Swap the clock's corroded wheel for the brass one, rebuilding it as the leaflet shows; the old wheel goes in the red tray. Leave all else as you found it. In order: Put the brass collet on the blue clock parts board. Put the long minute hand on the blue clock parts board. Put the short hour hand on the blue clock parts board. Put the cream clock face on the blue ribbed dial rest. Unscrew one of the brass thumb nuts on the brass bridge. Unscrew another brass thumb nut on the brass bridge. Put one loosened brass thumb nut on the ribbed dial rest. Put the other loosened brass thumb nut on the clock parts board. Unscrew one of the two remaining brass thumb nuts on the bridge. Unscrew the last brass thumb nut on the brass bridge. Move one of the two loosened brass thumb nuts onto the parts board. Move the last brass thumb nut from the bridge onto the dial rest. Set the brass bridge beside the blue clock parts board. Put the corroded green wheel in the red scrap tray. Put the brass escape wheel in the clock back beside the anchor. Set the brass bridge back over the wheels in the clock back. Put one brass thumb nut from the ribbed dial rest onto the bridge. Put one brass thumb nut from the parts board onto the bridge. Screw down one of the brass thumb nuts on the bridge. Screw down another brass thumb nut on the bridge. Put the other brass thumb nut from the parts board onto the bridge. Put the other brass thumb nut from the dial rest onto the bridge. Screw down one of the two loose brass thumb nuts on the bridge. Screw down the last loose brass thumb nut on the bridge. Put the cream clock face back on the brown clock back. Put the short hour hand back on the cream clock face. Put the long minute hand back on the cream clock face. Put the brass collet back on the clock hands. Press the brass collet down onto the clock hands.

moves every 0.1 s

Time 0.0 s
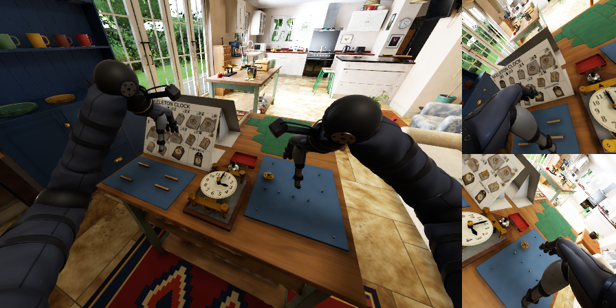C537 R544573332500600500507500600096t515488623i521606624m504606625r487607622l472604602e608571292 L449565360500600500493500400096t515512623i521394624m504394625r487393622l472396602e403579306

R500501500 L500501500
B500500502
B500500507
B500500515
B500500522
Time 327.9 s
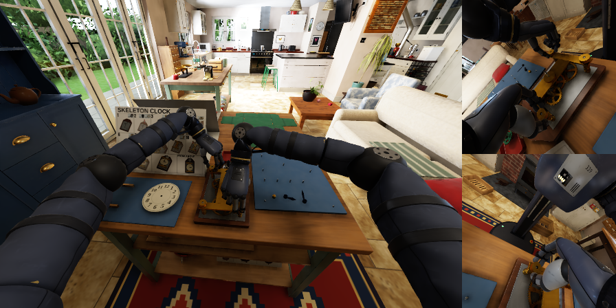C537 R507607325500600500472500404019t514530624i524564626m507563626r490540566l479539559e577557310 L481607371500600500408500539022t516472624i524436625m507435625r490457556l478458551e422567316

R501508500500538500500t502515495i498490497m499493496r500500497l500500497e534498489 L500508499500461500500t500503500e457503485
R501507500500547500500t503517495i498490497m499492497r500500497e543495484 L500506499500452500500t500502500r500501501l500500501
R501507499500549501500t503517494i498489496m500492497r500500497l501501498e542493482 L500507499500450500500t500501500i500499500r500502503l500502504
R500507499500546501500t503517495r500500497l501501498 L501506499500453499500t499501500i500499500r500503504l500501503
R500507500500543501500r500500497l501501498 L500507499500456499500r500501506l501502505
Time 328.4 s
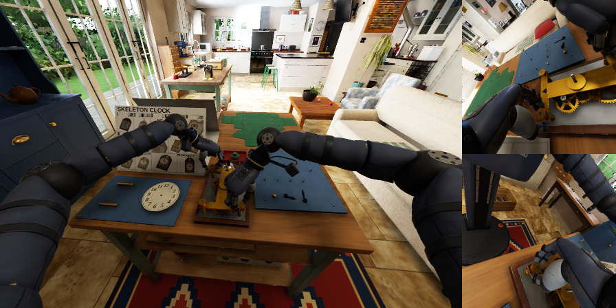C537 R508606325501600500412501452016t514531624i524562625m506561625r490540562l479540555e596554302 L481606371500600499408499460028t516475624i524432625m507432625r490459559l478460554e402565308

R500507499500542500500i498490497r500500497l500500498e526481483 L500507499500458500500i500499500l501500503
R500506499501541500500e518469485 L500507499500459500500r500501503l500500503e495495498
R500507499501539501500r500501497l500500498e511463486 L501507500500459500500r500500502l500500502
R500507499500536501500 L500508500500462500500r500500502
R499507499500533501500 L500506501501466500500r500500502
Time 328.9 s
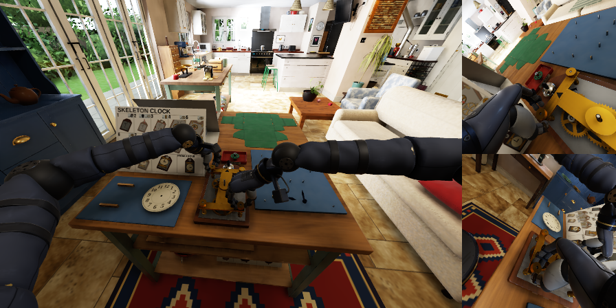C537 R508607325500600501401500517016t514531624i523562625m506561625r490541558l479540553e604540294 L481607371500600499453499412028t515475624i524431625m507432625r490460564l478460558e401563307

R499507499500531500500t504518494r499501498l500501499e496481497 L500507500500468500500l501500501
R499507499500531499500e499503502 L501507500500468500500
R499508499500535499500e499524508 L501507500500464500500
R499507499500540500500e492524512 L501507500499459501500l500501501
R499507500500545500500e480511516 L500508500499455501500
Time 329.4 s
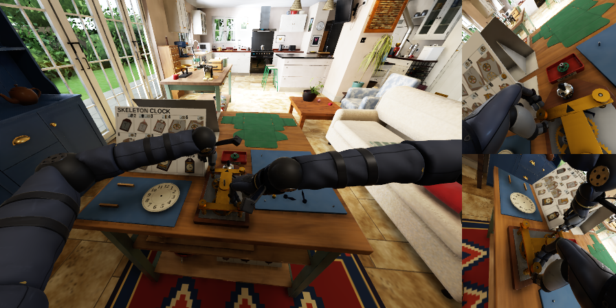C537 R508607325500600500429500571016t513531624i523562625m506561625r490542556l478541551e602542296 L481606371501600500515500401028t515475624i524431625m507432625r490460566l479460559e412562313

R498507500500551500500e465500521 L500508500500449501500
R498507500501554499500e454497524 L500508499499445500500e549491514
R498507500501551499500e450498522 L500508499499448500500e548478511
R498507500501544499500e456500517 L499507500499456501500e540475507
R498507500500526499500 L499506500500474501500e525486503
